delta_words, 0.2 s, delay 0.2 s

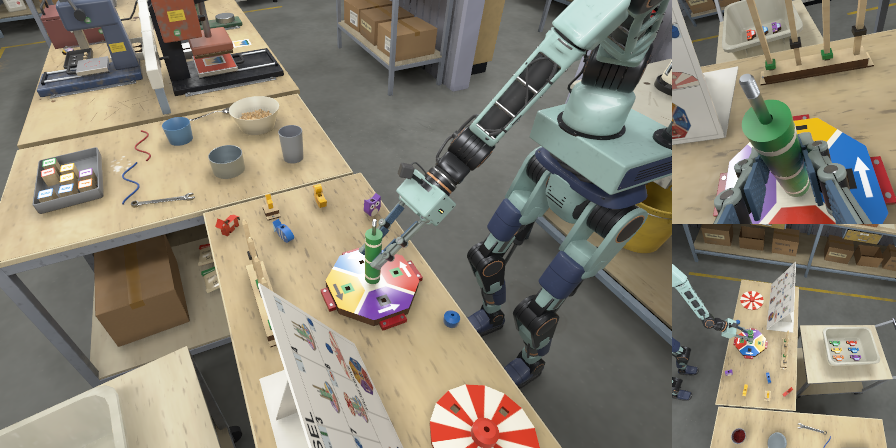R 59 636 590, -67 65 -37, -48 0 88, 32. Base. Camera 743, -2 68 73, 100 3 0

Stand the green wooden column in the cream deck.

R right 1 down 9 tipaway 0 close 12 B500500500
